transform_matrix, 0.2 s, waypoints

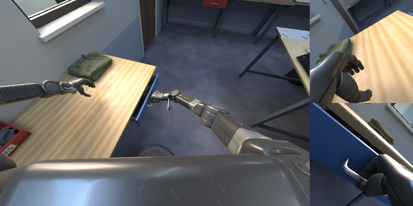R 522 3 696, 14 37 -92, 33 86 39, 0, tips 15 43 123, 20 50 125, 5 46 123, -13 47 122, -27 55 109. L 495 406 889, 14 -16 -98, -96 20 -17, 52, tips 15 -13 124, 21 -80 125, 4 -80 125, -13 -80 121, -27 -83 109. Base. Head -1 58. Camera 64 -2 1425, 52 -1 -85, -3 -100 0
right matrix: -0.934 0.330 0.138 0.522 0.358 0.858 0.368 0.003 0.003 0.393 -0.919 0.696; gripper: 0.000; thumb: 0.015 0.043 0.123; index: 0.020 0.050 0.125; middle: 0.005 0.046 0.123; ring: -0.013 0.047 0.122; little: -0.027 0.055 0.109
left matrix: -0.224 -0.964 0.143 0.495 -0.967 0.202 -0.156 0.406 0.121 -0.173 -0.977 0.889; gripper: 0.052; thumb: 0.015 -0.013 0.124; index: 0.021 -0.080 0.125; middle: 0.004 -0.080 0.125; ring: -0.013 -0.080 0.121; little: -0.027 -0.083 0.109
base: 0.000 0.000 0.000
head: -0.026 1.015

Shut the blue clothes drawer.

right matrix: -0.933 0.331 0.140 0.530 0.359 0.858 0.366 0.022 0.001 0.392 -0.920 0.700; thumb: 0.020 0.075 0.106; index: 0.019 0.033 0.116; middle: 0.005 0.040 0.120; little: -0.027 0.052 0.108
left matrix: -0.225 -0.964 0.142 0.495 -0.967 0.202 -0.157 0.407 0.123 -0.173 -0.977 0.888; ring: -0.013 -0.081 0.121
